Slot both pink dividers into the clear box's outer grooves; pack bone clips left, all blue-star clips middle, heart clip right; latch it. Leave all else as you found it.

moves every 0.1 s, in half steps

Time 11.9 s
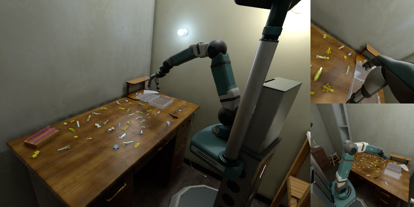C523 R505598556500600500436500576096t515488623i521606624m504606625e579513473

hold
Rm500498500
Ri498500500m500481499
Ri496500500m500456485
Ri495500500m501445462
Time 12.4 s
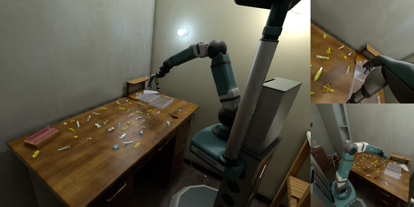C523 R505598556500600500436500576086t515488623i518605624m504573618e579513473

Rm502459456
Ri498500500
hold
Rm501498493
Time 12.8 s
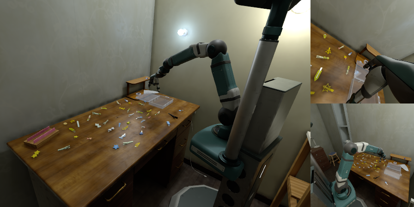C523 R505598556500600500436500576071t515488623i516605624m506543579e579513473

Rt500501500i499499500m500500495
R494496487500496500500t500511501i499489501
R484490469502492499500t500514501
R472480442502486499500t500515501i500486501
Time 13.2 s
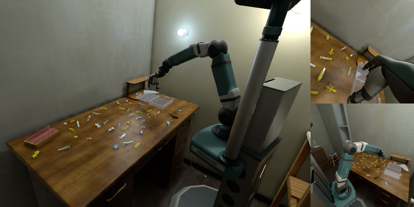C523 R503597552500600501433500574055t515499624i515595625m506544575e579512472

R461474423502480499500t500513500i500487500
R453470408503476497500t500513500i500487500
R451468402502474496500t500513500i500489500
R453468401502474496500t500512500i500488500
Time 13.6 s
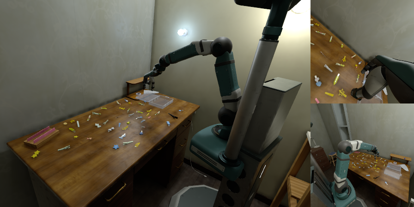C523 R494591534502600503421500562032t515515624i515579625m506544575e581509464

R454468400502474499500t500510500i500488500
R456468399502474499500t500509500i500488500
R457468397502474499500t500509500i500495500
R463468395503474497500t500503500i500495500
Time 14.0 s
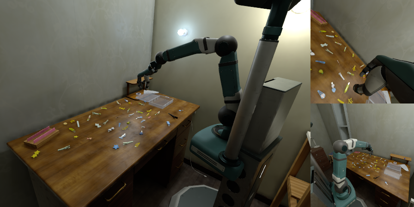C523 R486584514503600505411500546015t515526625i515568626m506543574e583507457

R467468394503472497500t500504500i500496500
R472468393503472497500t500503499i500495499
R476468392502472499500t501515496i502485496m500500497
R480468391502474499500t500505499i501494499m500500499
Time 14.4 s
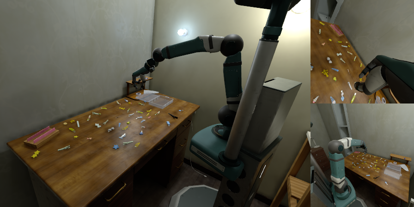C523 R481578493503600509404501528001t516534623i516557624m506544573e587505451

R485466390502472499500t501510497i502490497m500500497
R487468393502472499500t499494502i498508502m500500502
R488470397503474500500i498508502
R490474414503478500500
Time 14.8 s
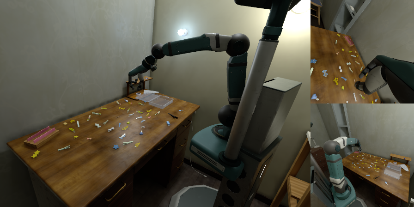C523 R479571473502599512400501509006t515531624i515562625m506544574e591504447

R491480434502484499500
R494488453500488500500
R496492467500492500500
R499494477i500501500
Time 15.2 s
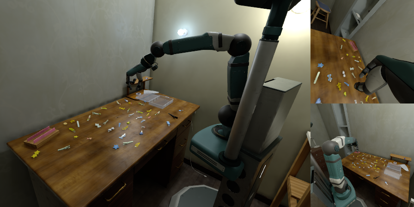C523 R478569464501599513400501501009t515530624i515563625m506544575e592504445

R498496486500496500500
R499498490
R499498496
hold
hold
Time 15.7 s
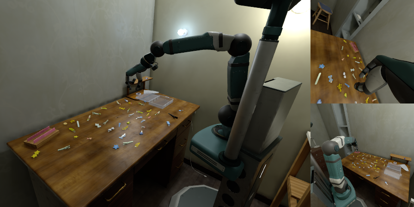C523 R478568463501599513400501500009t515530624i515564625m506544575e593504445

hold
B500500498
B499500491
B498500481
B497500471
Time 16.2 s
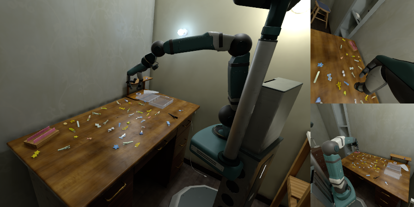C523 R479568467501599513400501503009t515530624i515564625m506544575e593504445

R501500502 B496500462
B495500453
R501500502 B494500445
B494500438
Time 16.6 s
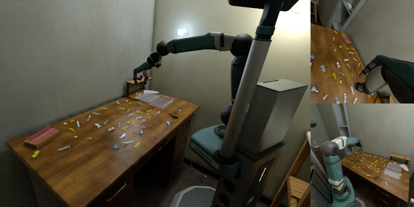C523 R486568484503599512401501517009t515530624i515564625m506544575e596504446

R501500502 B493500431
B492501425
R501498502 B492501421
B492501418
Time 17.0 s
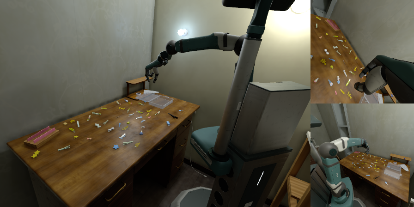C523 R502568507506599512407501538009t515530624i515564625m506544575e601504447

B492501416
B491501413
R503500500500502500500 B491501413
R501500502 B491501414
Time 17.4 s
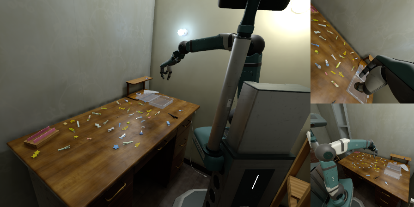C523 R526568529508599510420501560009t515530624i515564625m506544575e607504447

B491501416
R500500500500500500500 B491501419
B492501423
B493501428
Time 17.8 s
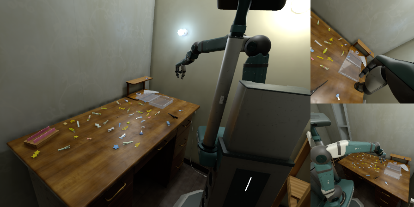C523 R553568544510599507436501576009t515530624i515564625m506544575e613504445

R500500500 B494501434
B494501441
B495500448
R500500500 B495500456
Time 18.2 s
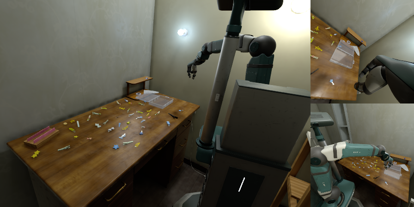C523 R573568550511599506449501586009t515530624i515564625m506544575e617504443

B496500466
B497500475
R499500498 B499500485
R497500500 B499500494
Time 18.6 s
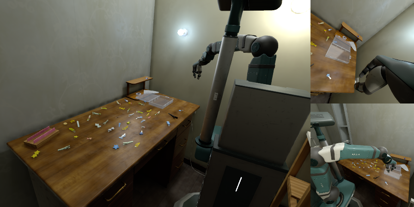C523 R581568552511599505454501589009t515530624i515564625m506544575e618504442

B494500503
B485500513
B474500524
B464499534
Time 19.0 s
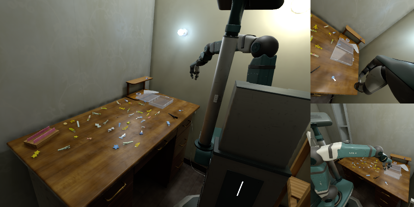C523 R573568544511599505451501587009t515530624i515564625m506544575e616504437

R499498498500498500500 B454498542
B446498548
B439497552
R502500499500500500500 B434497557
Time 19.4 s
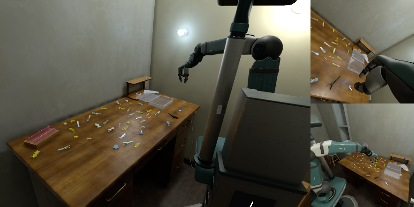C523 R548568515510599507439501579009t515530624i515564625m506544575e606504417

B430496560
B428496561
B428496563
B429496561
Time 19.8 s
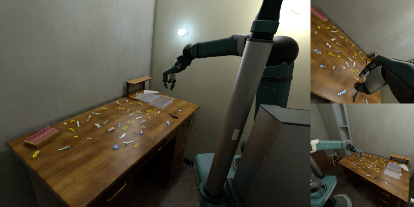C523 R523568473509599508426501567009t515530624i515564625m506544575e597504387

R500500500 B431496559
B435496554
B442497549
B449497542
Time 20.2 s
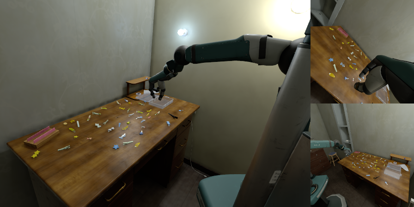C523 R508568434508599510416501555009t515530624i515564625m506544575e594504359

R501500502 B458498535
R501500502 B467499527
B478499517
R501502504 B488499510
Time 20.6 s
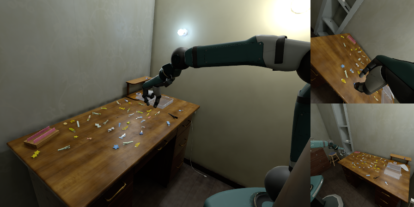C523 R503568414507599510413501549009t515530624i515564625m506544575e594504344

R500500503
hold
hold
hold
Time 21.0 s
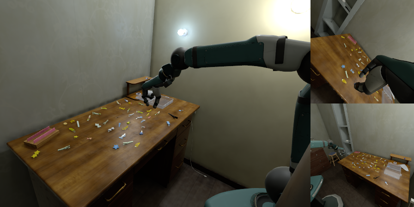C523 R503568414507599510413501549009t515530624i515564625m506544575e594504343

hold
hold
B501500501
B504500506
B511500517
